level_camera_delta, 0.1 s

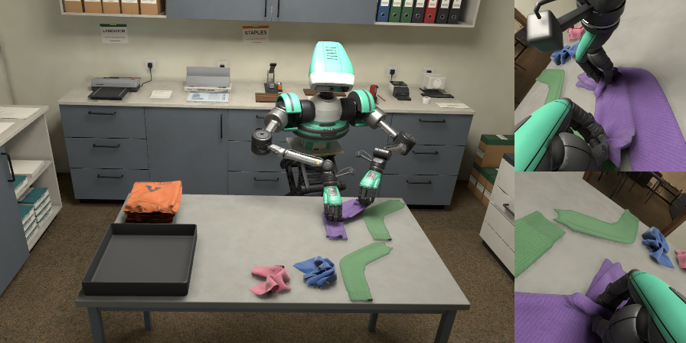R 372 990 1604, 11 99 0, 4 0 -100, 0, tips 17 46 121, 21 62 126, 4 59 125, -13 55 122, -27 57 110. L 502 953 1697, -1 100 0, 59 1 81, 0, tips 17 -46 121, 19 -60 126, 4 -56 125, -13 -52 122, -28 -54 110. Base. Camera 1012, 1 44 90, 100 -3 0

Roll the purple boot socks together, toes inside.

R500499503500500500513t498486504i501499499m500502501r500507500l500506500 L499501506t502480490i501519493m501507497r500499500 B500500500
